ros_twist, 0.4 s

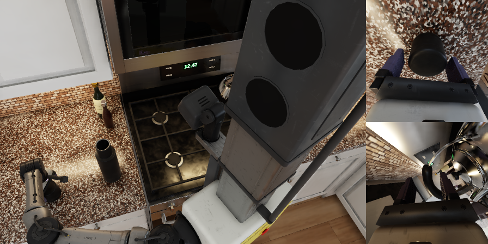R 563 -612 247, 83 52 -21, -38 24 -89, 55. L 607 470 56, 0 0 -100, -66 76 0, 94. Camera -154 360 1271, 47 -38 -80, -59 -80 4

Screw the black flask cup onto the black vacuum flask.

right_twist: {linear: {x: -0.124, y: 0.006, z: 0.151}, angular: {x: -0.16, y: -0.06, z: 0.01}}
right_gripper: {position: 0.063}
left_twist: {linear: {x: -0.001, y: 0.000, z: -0.045}, angular: {x: 0.00, y: -0.01, z: 0.00}}
left_gripper: {position: 0.054}
